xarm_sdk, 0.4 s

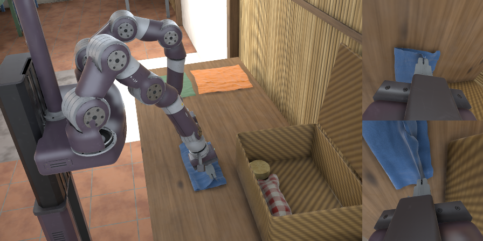R 434 -32 59, 32 5 -95, 95 0 32, 2. L 415 219 52, 32 2 -95, 95 0 32, 2. Base. Camera 204 -1091 1011, 10 83 -54, 98 -17 -8
right.set_servo_cartesian([434.1, -31.8, 59.4, 161.3, -2.8, 90.8])
right.set_gripper_position(18)
left.set_servo_cartesian([414.9, 218.8, 52.2, 161.5, -1.4, 90.2])
left.set_gripper_position(21)
base.move(0.0, 0.0, 0.0)

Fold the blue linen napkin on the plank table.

right.set_servo_cartesian([440.6, -31.5, 54.1, 158.1, -2.9, 91.1])
right.set_gripper_position(8)
left.set_servo_cartesian([420.0, 218.7, 47.2, 158.4, -1.7, 90.3])
left.set_gripper_position(8)
base.move(0.1, 0.0, 0.0)
